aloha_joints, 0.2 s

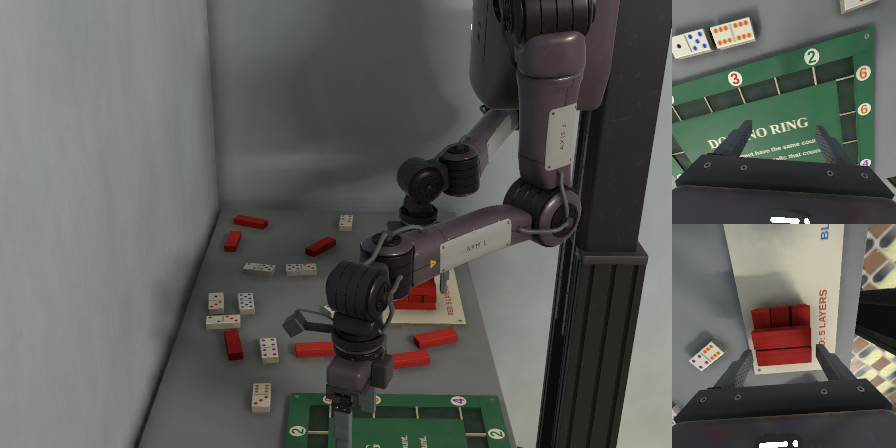R joints -13 15 -61 105 42 -84 110, 214 -7 51, 0 0 -100, -100 0 0, 90. L joints -7 -5 34 99 27 -91 99, 322 439 75, 0 0 -100, -34 -94 0, 90. Torso joints 859. Base. Camera 330 1409 813, 2 -91 -41, -100 -2 0
[-0.126, -0.080, 0.594, 1.732, 0.468, -1.584, 1.733, 0.82, -0.228, 0.260, -1.065, 1.825, 0.735, -1.459, 1.918, 0.82, 0.859, 0.000, 0.000, 0.000]

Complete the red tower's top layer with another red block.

[-0.126, -0.080, 0.594, 1.733, 0.468, -1.584, 1.733, 0.82, -0.216, 0.265, -1.076, 1.833, 0.741, -1.471, 1.923, 0.82, 0.859, 0.000, 0.000, 0.000]
